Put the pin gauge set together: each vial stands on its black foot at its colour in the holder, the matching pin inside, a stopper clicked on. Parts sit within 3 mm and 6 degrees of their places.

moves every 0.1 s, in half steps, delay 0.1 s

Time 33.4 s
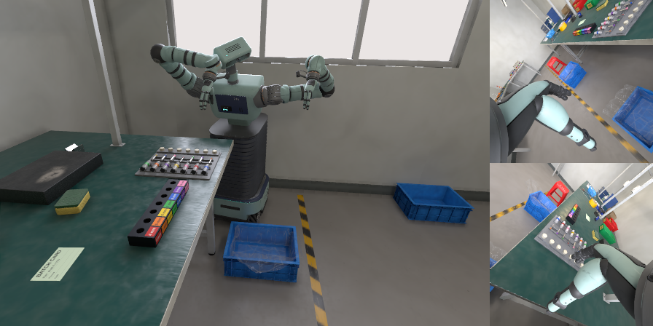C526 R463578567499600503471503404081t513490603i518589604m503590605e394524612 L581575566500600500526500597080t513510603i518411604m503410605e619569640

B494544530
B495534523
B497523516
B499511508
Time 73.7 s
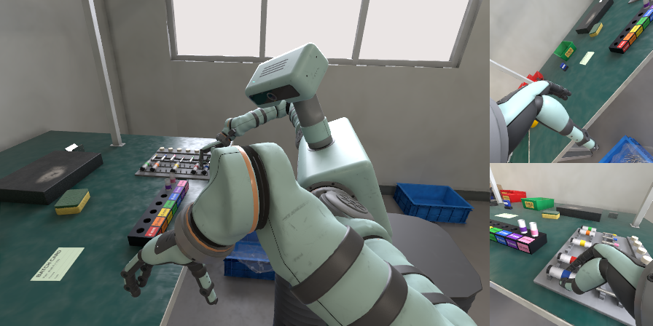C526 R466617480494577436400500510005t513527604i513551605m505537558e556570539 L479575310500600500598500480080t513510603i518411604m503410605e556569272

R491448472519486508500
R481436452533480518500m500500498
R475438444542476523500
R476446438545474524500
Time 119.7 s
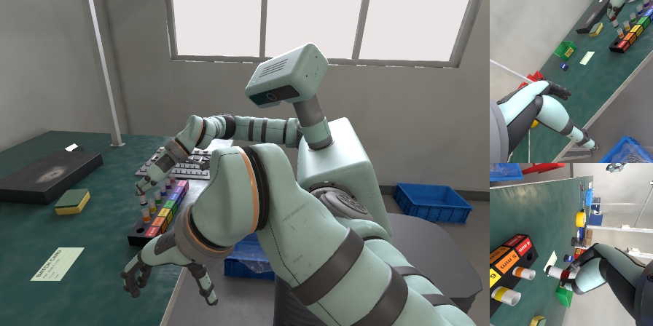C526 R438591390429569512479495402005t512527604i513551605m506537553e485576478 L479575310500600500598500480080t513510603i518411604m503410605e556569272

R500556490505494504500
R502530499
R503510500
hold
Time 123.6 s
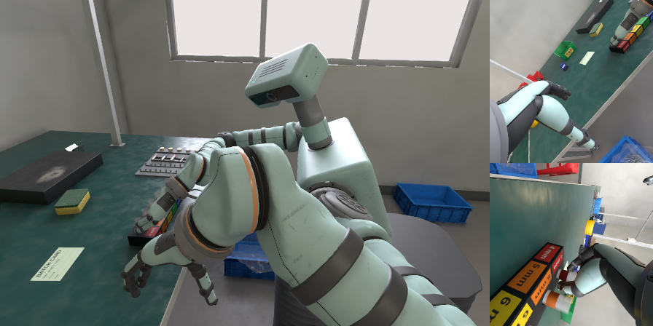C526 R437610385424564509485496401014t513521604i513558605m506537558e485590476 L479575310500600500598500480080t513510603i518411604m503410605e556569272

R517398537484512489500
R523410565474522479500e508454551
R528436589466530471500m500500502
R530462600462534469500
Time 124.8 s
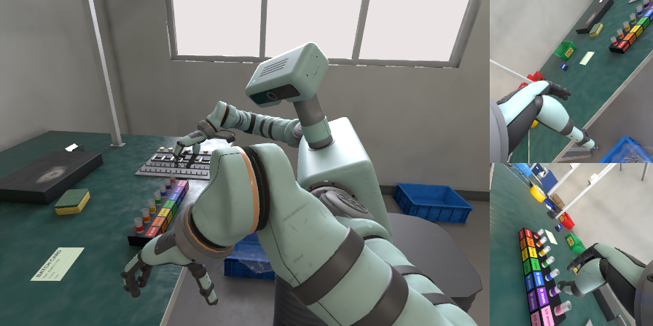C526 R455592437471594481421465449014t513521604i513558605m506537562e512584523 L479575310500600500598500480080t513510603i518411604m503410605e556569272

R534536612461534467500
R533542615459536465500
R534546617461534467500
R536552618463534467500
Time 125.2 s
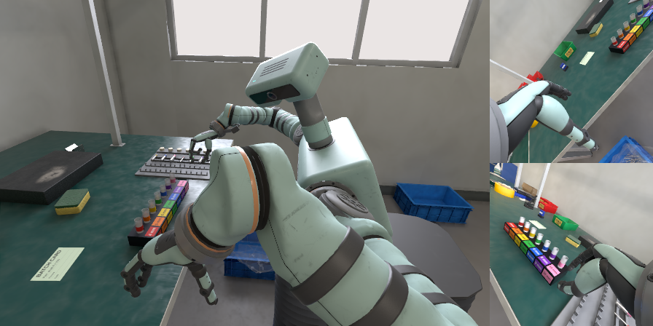C526 R463600461487590458405477481014t513521604i513558605m506537562e541581537 L479575310500600500598500480080t513510603i518411604m503410605e556569272

R535554614465530469500e593380491
R526552592472522476500
R515544574485518486500
R510530547495510494500
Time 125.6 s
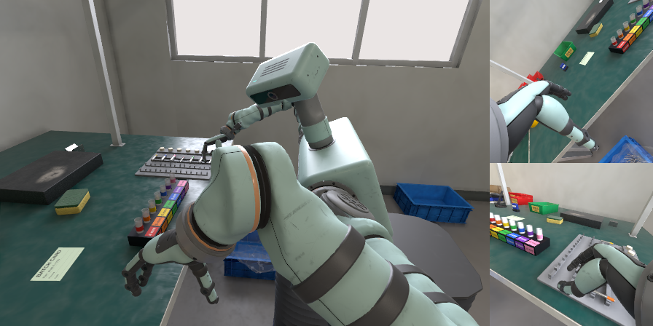C526 R470612483494578438400497506014t513521604i513558605m506537562e562558537 L480575310500600500598500480080t513510603i518411604m503410605e556569272

R508518524
R508510514
R507502512500500500500
R506498511
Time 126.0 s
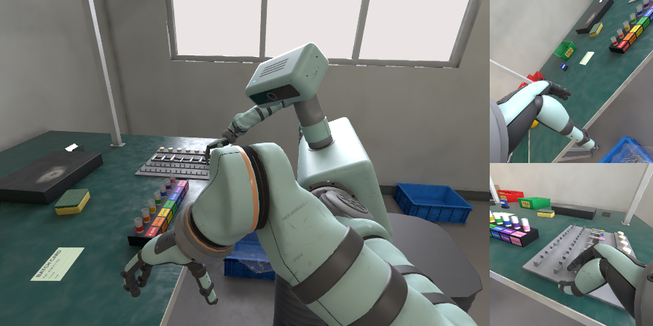C526 R471617490493577436401499510014t513521604i513558605m506537562e562555536 L479575310500600500598500480080t513510603i518411604m503410605e556569272

R507496510
hold
hold
R504486502
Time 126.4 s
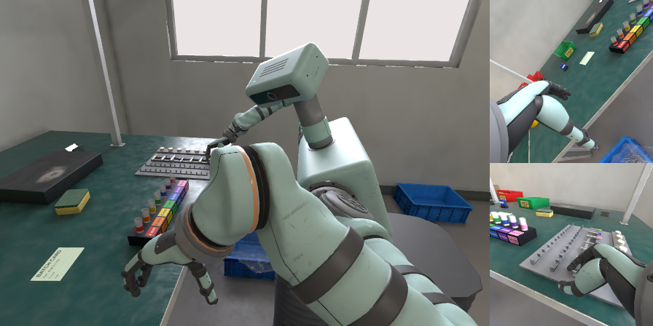C526 R471617492493577436401500511014t513521604i513558605m506537562e562554535 L479575310500600500598500480080t513510603i518411604m503410605e556569272

R503474508
R495470536
R489472566
R489482568
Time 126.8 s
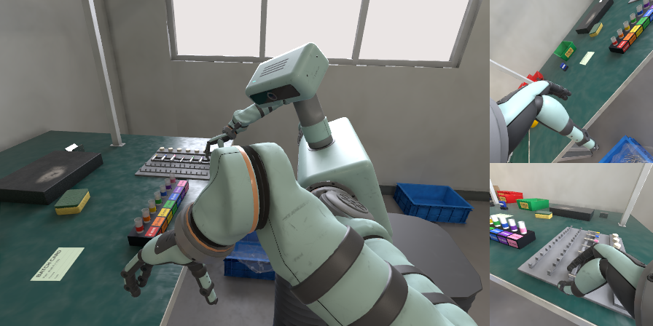C526 R470614495493577436401500511014t513521604i513558605m506537562e563551534 L479575310500600500598500480080t513510603i518411604m503410605e556569272

R495490556
R499494536
R502496519
R504498509
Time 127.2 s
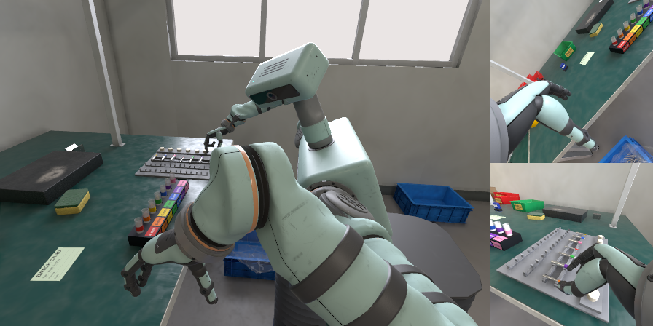C526 R468611508493576436401499511014t513521604i513558605m506537562e564554536 L479575310500600500598500480080t513510603i518411604m503410605e556569272

hold
hold
hold
hold
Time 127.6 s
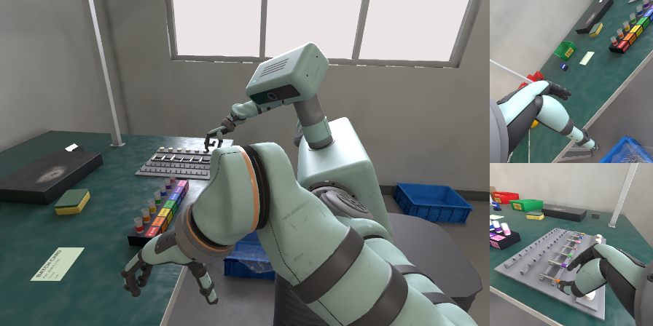C526 R468611509493577436401500511014t513521604i513558605m506537562e564555536 L479575310500600500598500480080t513510603i518411604m503410605e556569272

hold
R502498499
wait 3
R501508492t500504500i500496500
R499520486500498500500
R500524487i500496500
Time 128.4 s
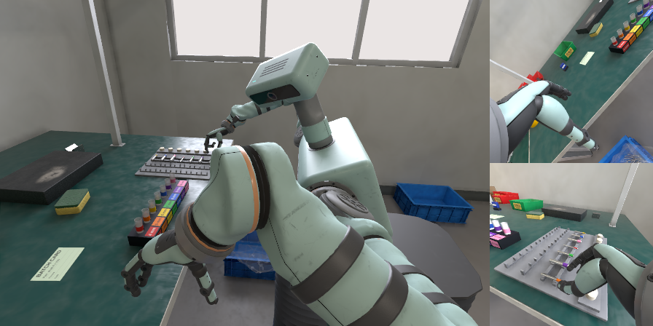C526 R468614507493577436401500510010t513523604i513556605m506537562e563556536 L479575310500600500598500480080t513510603i518411604m503410605e556569272

R503520490502498499500t500501500
R504514495t500506499i501494498m500500499
R502506499t499500500i499500500m500500501
R502502499t500504499i500495499m499500500
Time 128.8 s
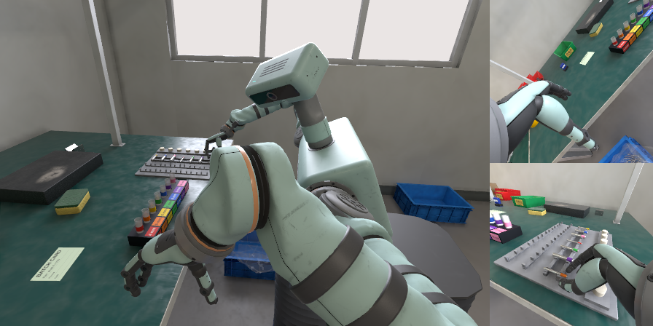C526 R468618506494577436400500509005t513527604i513551604m506537561e562558537 L479575310500600500598500480080t513510603i518411604m503410605e556569272

Rt500499501i500502501m500500501
Rt500503500i500498500
Rt501509498i501493498m500500498
Rt500501500i500499500m499500500
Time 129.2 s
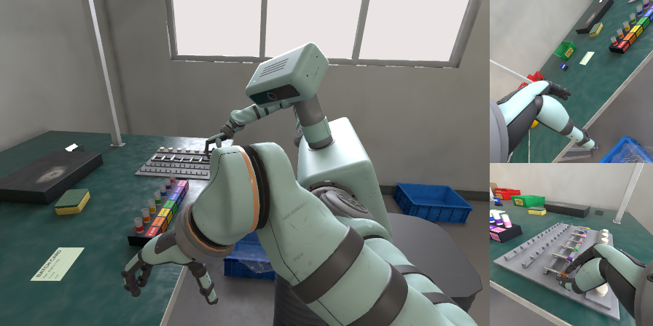C526 R468618506494577436400500509004t513528604i513551605m506537562e562558537 L479575310500600500598500480080t513510603i518411604m503410605e556569272

Rt500502501i500498501m500500501
R501496502t500497501i500503501m500500501
Rt500502500i500498500m500500499
Rt500504499i500496499m500500497
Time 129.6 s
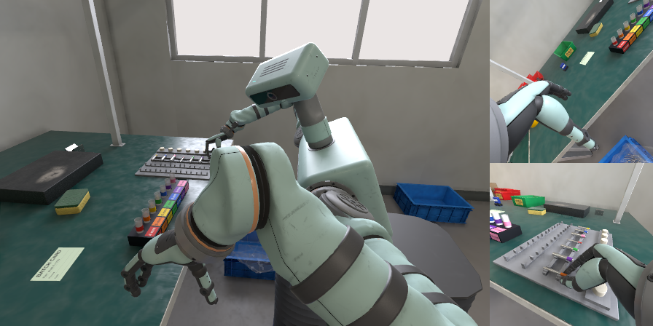C526 R468618506494577437400500509000t513530604i513549605m505537562e562558537 L479575310500600500598500480080t513510603i518411604m503410605e556569272

Rt499500500i499500500m500500501
Rt500503499i500498499m500499500
Rm500500499
Rm500500497
hold
Rm500500498
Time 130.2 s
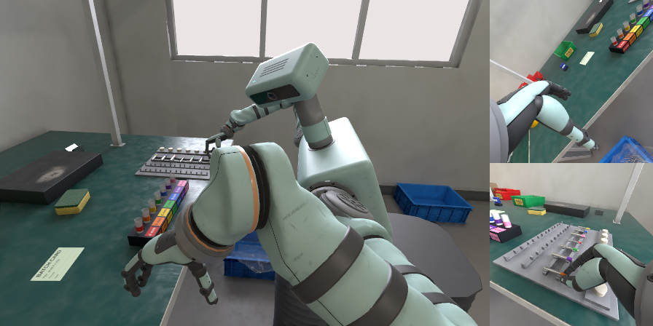C526 R468618506494577436400500509000t513532604i514547604m505537560e562558537 L479575310500600500598500480080t513510603i518411604m503410605e556569272

Rm500500498
R503494500
R502480499
R501460492502498503500
R495432464512490509500
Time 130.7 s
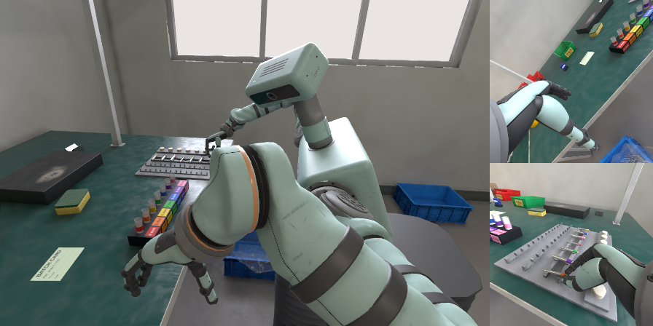C526 R468615506494577437400500509000t513532604i514547604m505537558e562557537 L479575310500600500598500480080t513510603i518411604m503410605e556569272

R486414431523482518500
R477420402531474525500
R472434386536468528500
R470446380538468531500
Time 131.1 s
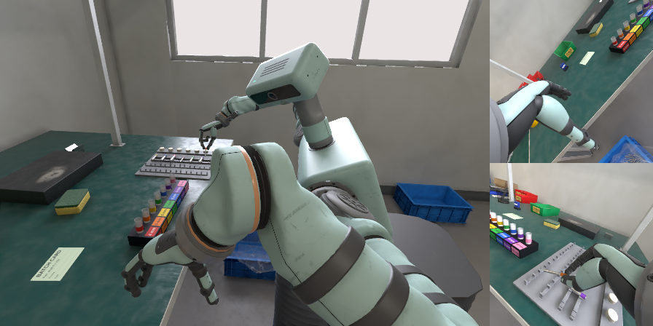C526 R464600489492587452401486491000t513532604i514547604m505537557e561557537 L480575310500600500598500480080t513510603i518411604m503410605e556569272

R469454378539470533500
R471460377541468535500e377550482
R471466377541468535500e372534466
R472472376539468533500
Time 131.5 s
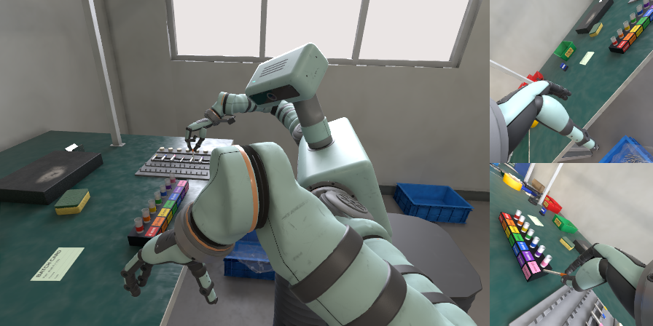C526 R456591463478595477413471461000t513532604i514547604m505537557e539569536 L479575310500600500598500480080t513510603i518411604m503410605e556569272

R474478378539468533500
R474484378539466533500
R474486378539466533500
R473492380541468532500
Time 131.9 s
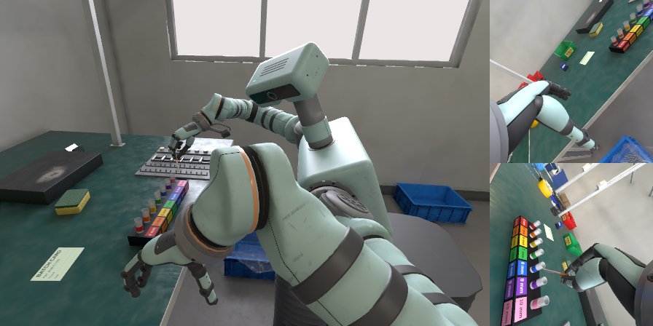C526 R448586436458591499434468432000t513532604i514547604m505537557e511572522 L479575310500600500598500480080t513510603i518411604m503410605e556569272

R474498382541468532500
R474504382538468531500
R474512385538468531500
R476524401535472527500
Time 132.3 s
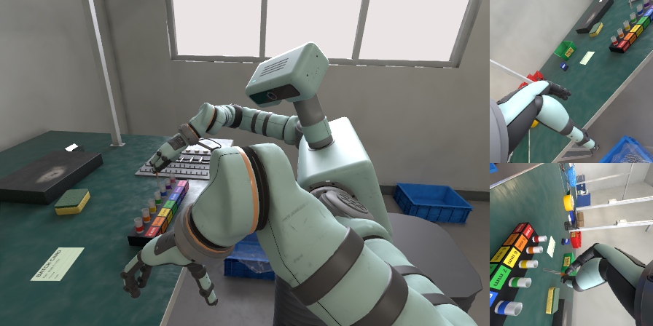C526 R441586410436576512459481411000t513532604i514547604m505537557e492571499 L479575310500600500598500480080t513510603i518411604m503410605e556569272

R483532423528476521500
R490532460515486514500
R497526490505494504500
R500514503
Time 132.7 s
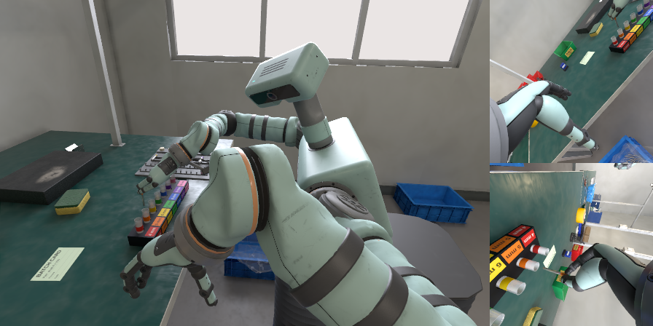C526 R437591395425564515474493404000t513532604i514547604m505537557e486573483 L479575309500600500598500480080t513510603i518411604m503410605e556569272

R500504503
R501500502
hold
hold
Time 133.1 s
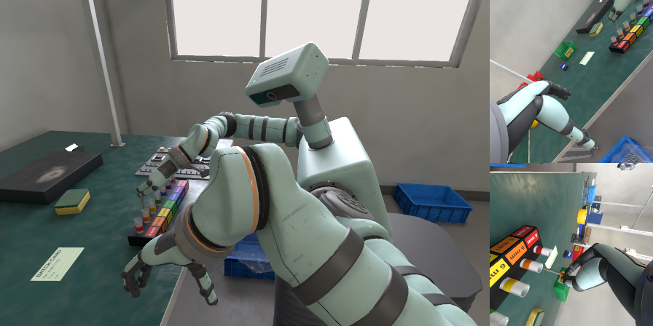C526 R437593395425565515475493403000t513532604i514547604m505537557e486574483 L479575310500600500598500480080t513510603i518411604m503410605e556569272

hold
R501498504
R502498506
hold
hold
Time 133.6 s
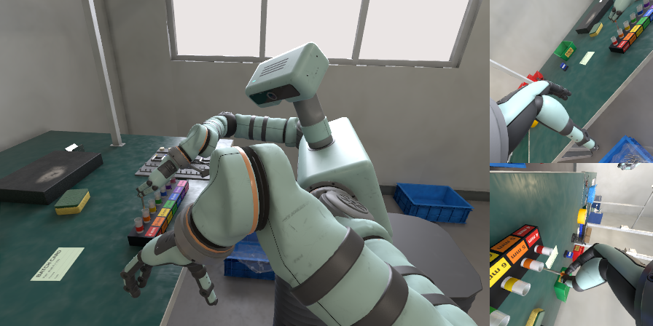C526 R437593396425565515475493403000t513532604i514547604m505537557e486575484 L479575310500600500598500480080t513510603i518411604m503410605e556569272

hold
R504496499501500502500
R506500498
R504518499501500502500
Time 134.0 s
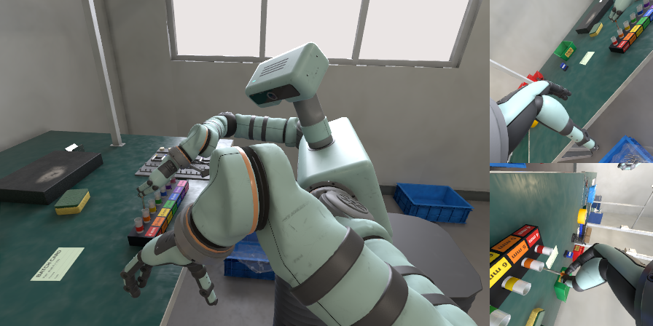C526 R437593396425564515475493403000t513532604i514547604m505537557e486574484 L479575310500600500598500480080t513510603i518411604m503410605e556569272

R503536500
R501540502
R501536502
R503522500
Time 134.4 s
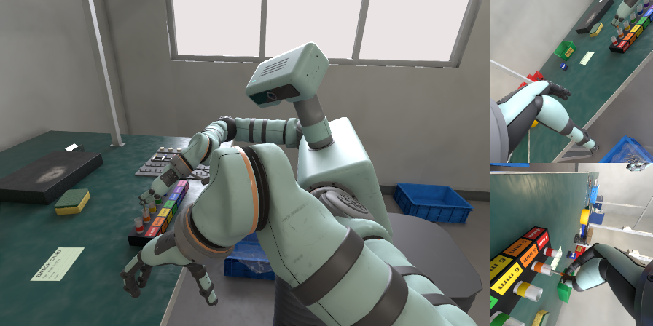C526 R437600396425564516475494403000t513532604i514547604m505537557e486579483 L479575310500600500598500480080t513510603i518411604m503410605e556569272

R506510501
hold
hold
R501496502
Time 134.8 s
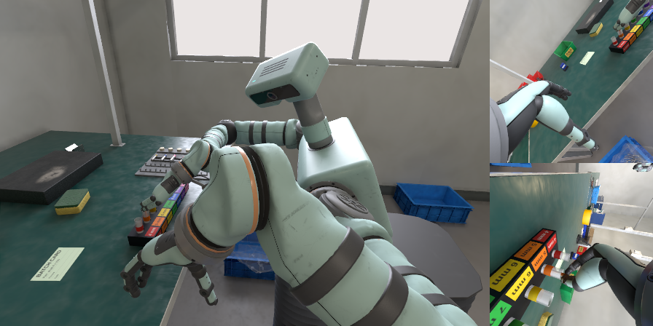C526 R437604396425564515475494403000t513532604i514547604m505537557e486582484 L479575310500600500598500480080t513510603i518411604m503410605e556569272

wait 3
R503496500
hold
R503496500
hold
hold
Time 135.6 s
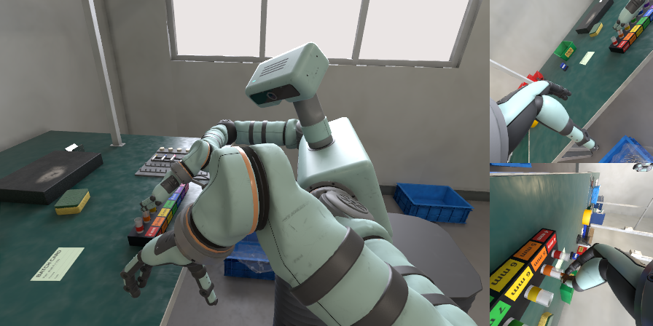C526 R437603395425564515475494403000t513532604i514547604m505537557e486582483 L479575310500600500598500480080t513510603i518411604m503410605e556569272

Rt500501500i500499500
Rt499500500i500499500
Rt500499500i500501500
Rt500498500i500502500
Rt501497500i500503500
Rt500497500i499504500
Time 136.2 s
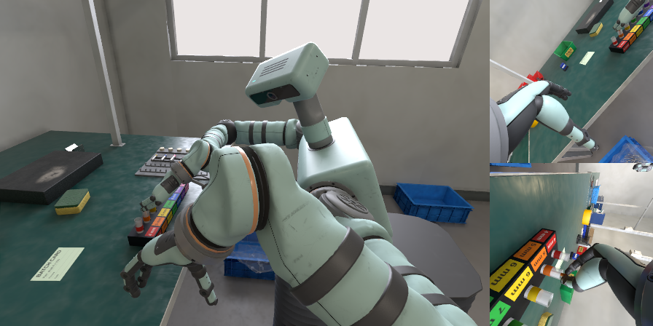C526 R437603395425564515475494403000t513531604i514548605m505537557e486582483 L479575310500600500598500480080t513510603i518411604m503410605e556569272

Rt500496500i499504500m500500502
Rt500496500i500504500
Rt500496501i500503501
Rm500500502
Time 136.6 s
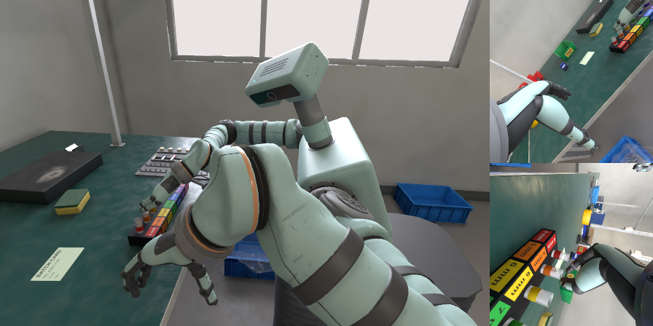C526 R437603395425564515475494403005t513527604i513552605m505537559e486582483 L479575310500600500598500480080t513510603i518411604m503410605e556569272

hold
Rm500500502
Rm500500502
hold
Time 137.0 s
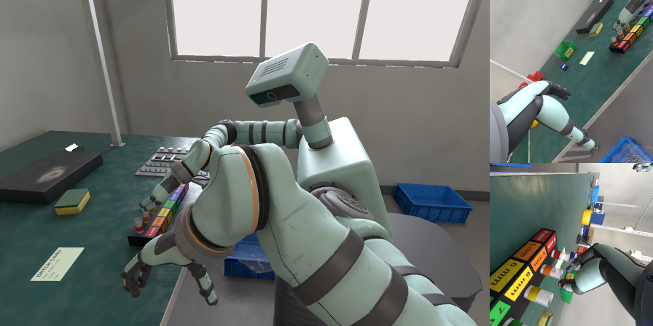C526 R437603395425564515475494403009t513524605i513554606m505537561e486582483 L479575310500600500598500480080t513510603i518411604m503410605e556569272

R502486503
R504470505499502498500
R509456526488510491500e504474522
R515452561473522480500
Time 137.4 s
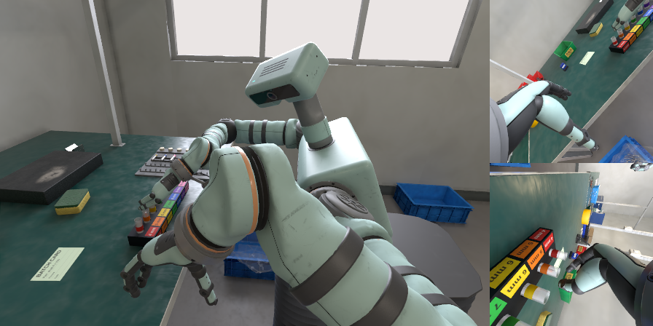C526 R437601396425564516474494404009t513524605i513554606m505536562e486580484 L479575310500600500598500480080t513510603i518411604m503410605e556569272

R519460586462530473500
R520476594459532468500
R522490596458532467500
R522498596459532468500
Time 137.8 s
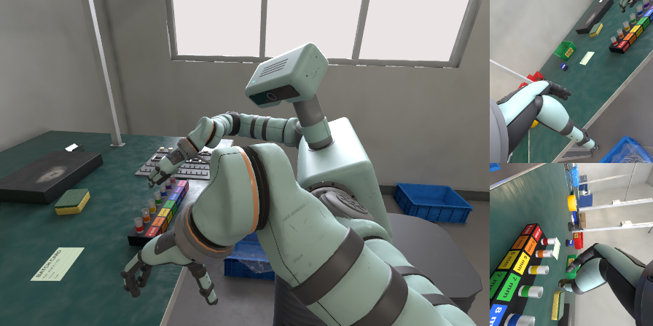C526 R442594412441580510454477415009t513524605i513554606m505536562e492578498 L479575310500600500598500480080t513510603i518411604m503410605e556569272

R521504599459534468500
R521508602459534468500
R521512602459534468500
R521516602458534467500
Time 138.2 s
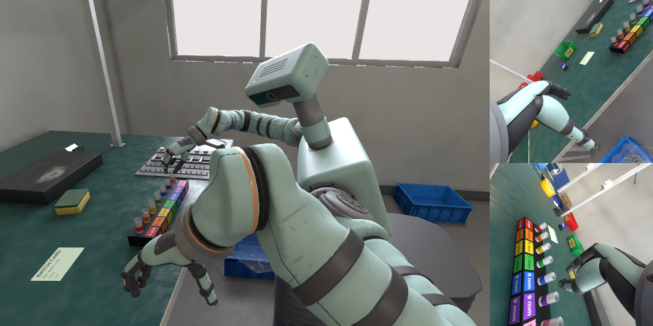C526 R447595432462592494428467438009t513524605i513554606m505536562e505580517 L479575310500600500598500480080t513510603i518411604m503410605e556569272

R524518602458532467500
R524520602459532468500
R523524605459532468500
R523528608459532468500
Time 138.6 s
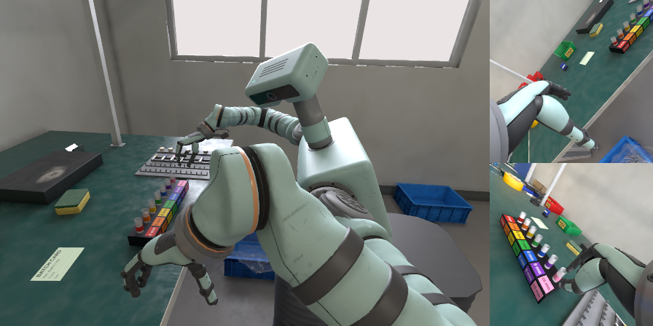C526 R452599454481594470409472469009t513524605i513554606m505536562e526580532 L479575310500600500598500480080t513510603i518411604m503410605e556569272

R524534609460532470500
R525540614462532469500
R522542606467528472500
R516540585476520481500
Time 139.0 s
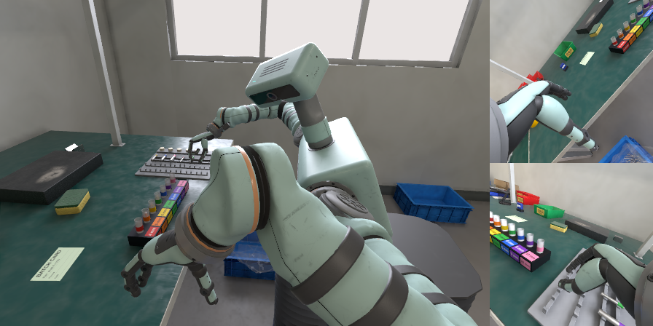C526 R458607477492583445401490499009t513524605i513554606m505536562e549572539 L479575310500600500598500480080t513510603i518411604m503410605e556569272

R512534556487512490500
R507524530e504496499
R505514516499500498500
R503506510
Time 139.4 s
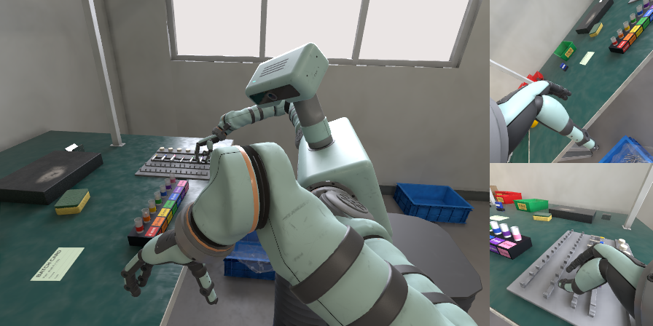C526 R460615490493577436401499511009t513524605i513554606m505536562e556568539 L479575310500600500598500480080t513510603i518411604m503410605e556569272

R504500509
R504498509
R503498508
hold
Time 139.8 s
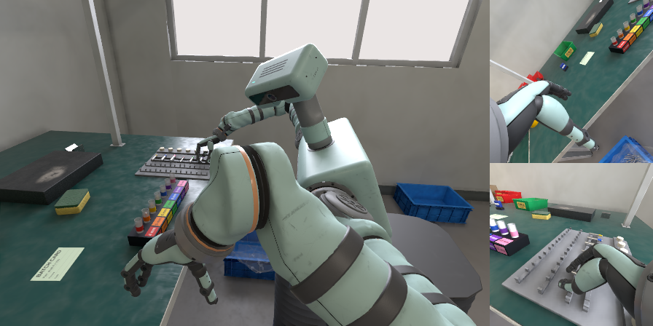C526 R461616493493576436401500510009t513524605i513554606m505536562e557568539 L479575310500600500598500480080t513510603i518411604m503410605e556569272

R503490500
R503478500
R499472518
R491474552
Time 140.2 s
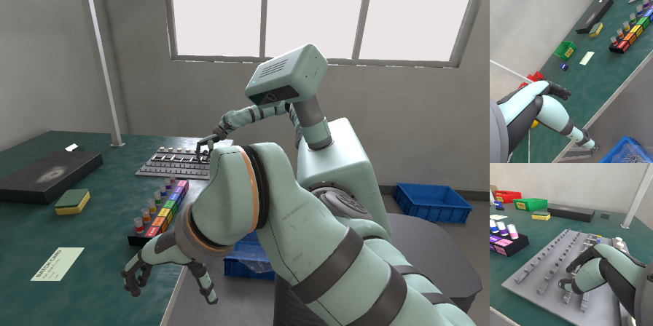C526 R461614493493577436401500510009t513524605i513554606m505536562e557567539 L479575310500600500598500480080t513510603i518411604m503410605e556570272

R490480570
R494488562
R499494546
R501496529
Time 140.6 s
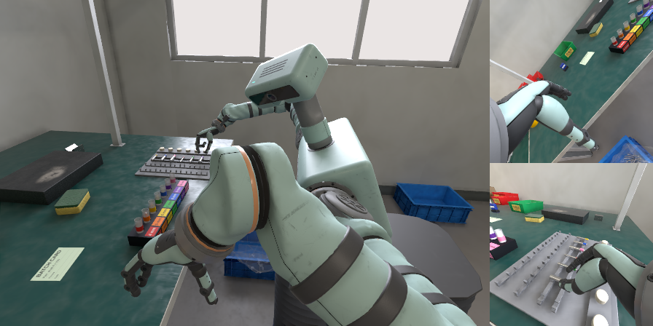C526 R459610506494576436401500510009t513524605i513554606m505536562e557567539 L479575310500600500598500480080t513510603i518411604m503410605e556570272

R504498515
hold
hold
hold
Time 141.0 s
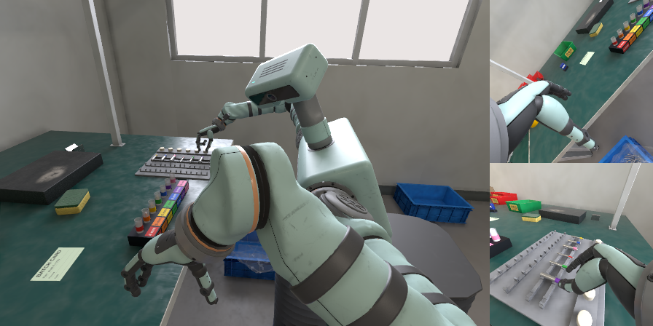C526 R459610510494576436401500510009t513524605i513554606m505536562e558567539 L479575310500600500598500480080t513510603i518411604m503410605e556570272

hold
hold
R502498499
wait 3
R505496486
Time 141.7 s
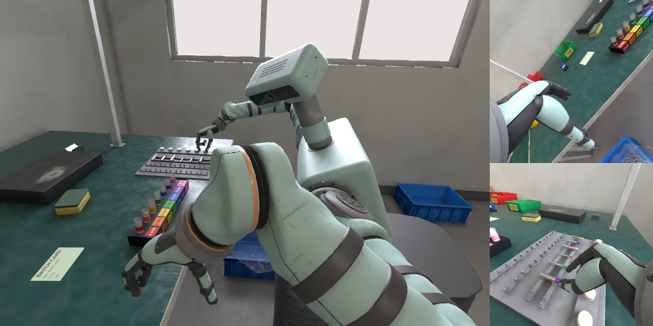C526 R459611509493576436401500510009t513524605i513554606m505536562e558567539 L479575310500600500598500480080t513510603i518411604m503410605e556570272

R506498468
R507502440
R510506420
R509508426
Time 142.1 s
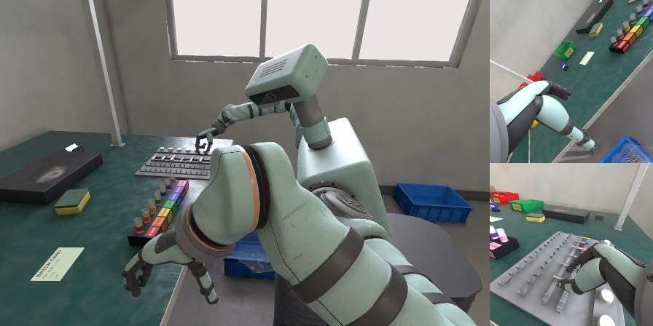C526 R459611500493577436401500510009t513524605i513554606m505536562e557567539 L479575310500600500598500480080t513510603i518411604m503410605e556569272

R509512446
R506514475
R506514501
R503510510
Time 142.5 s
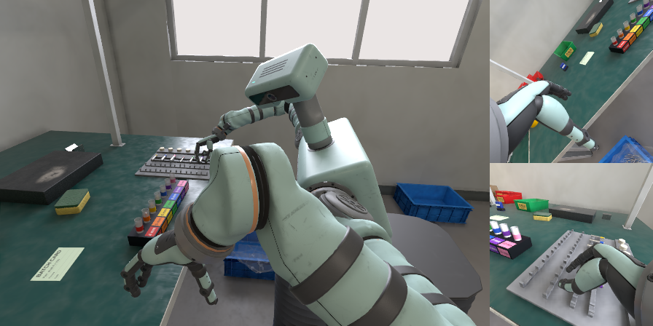C526 R460615490493577436401500510009t513524605i513554606m505536562e556568539 L479575310500600500598500480080t513510603i518411604m503410605e556569272

R502504513
R504500512
R504498509
hold
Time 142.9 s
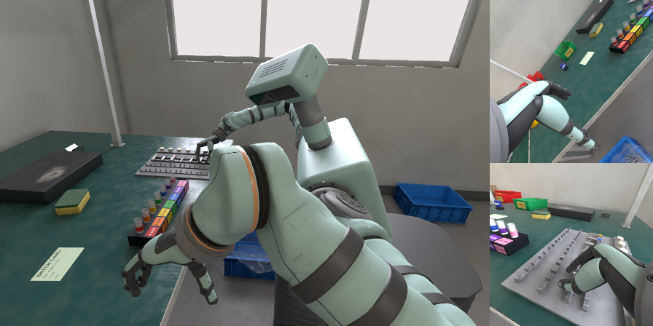C526 R461616493493576436401500510009t513524605i513554606m505536562e556569539 L479575310500600500598500480080t513510603i518411604m503410605e556570272

R501494502
R501484502
R502474506
R496472535
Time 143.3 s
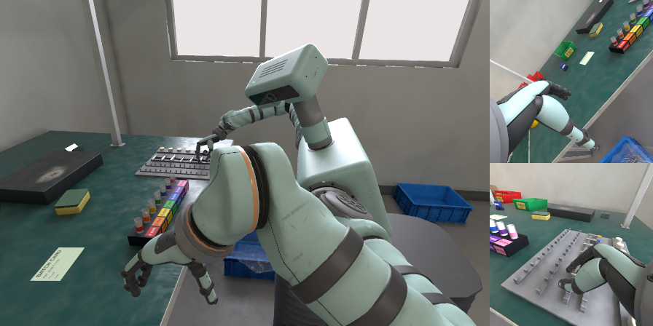C526 R461614493494577436401500510009t513524605i513554606m505536562e557568539 L479575310500600500598500480080t513510603i518411604m503410605e556570272

R491474564
R490484567
R496492555
R500496537
